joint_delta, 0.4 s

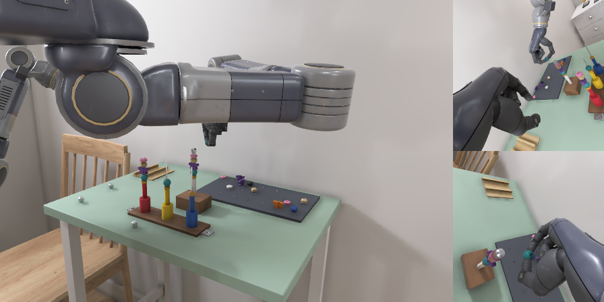R joints 45 90 -85 98 82 -57 12, 523 -91 171, 3 1 -100, 73 68 3, 5, tips 18 32 106, 18 60 108, 7 45 63, -10 42 56, -22 41 51. L joints 57 40 -28 121 86 -98 -23, 399 184 242, 25 -36 -90, -51 74 -44, 14, tips 15 -27 125, 15 -68 126, 6 -44 74, -10 -40 66, -22 -39 60. Torso joints 529. Base. Camera -215 -558 391, 84 47 -26, 49 -87 2

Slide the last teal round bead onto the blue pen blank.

R678500528731515475542495t500504498i501493497m500500500r499501499l500500500 L500498499500498500497499t500500500i500500500m500500500r500500500l500500500 T501
